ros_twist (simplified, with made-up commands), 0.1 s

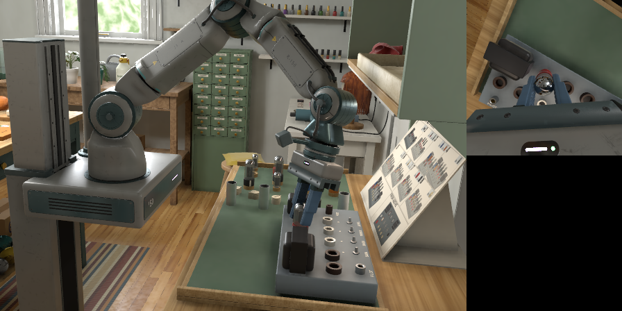R 535 -215 120, -20 -15 -97, -59 81 -1, 27. Base. Camera 545 -1118 496, -16 95 -28, 98 17 4

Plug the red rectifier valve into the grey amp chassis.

twist: {linear: {x: -0.004, y: -0.001, z: -0.022}, angular: {x: 0.00, y: 0.00, z: 0.00}}
gripper: {position: 0.000}
cmd_vel: {linear: {x: 0.000, y: 0.000}, angular: {z: 0.00}}
